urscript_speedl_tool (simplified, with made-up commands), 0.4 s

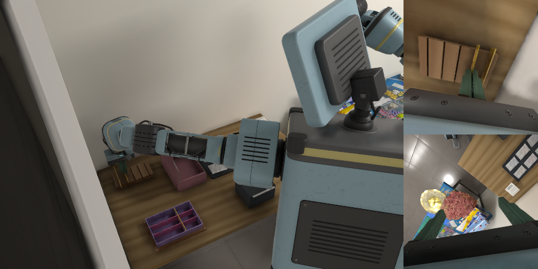R 465 618 1100, 0 100 0, -97 0 24, 110. L -385 1021 1026, 0 100 0, -90 0 -43, 1. Base. Camera 1075, -3 63 77, 100 5 0

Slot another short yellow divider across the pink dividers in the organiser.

right: speedl(in_tool([0.000, 0.000, 0.000, 0.00, 0.00, 0.00]), a=5)
right: rq_move(0)
left: speedl(in_tool([0.172, -0.036, -0.096, 0.00, 0.00, 0.00]), a=5)
left: rq_move(255)
set_base([0.000, 0.000, 0.000])
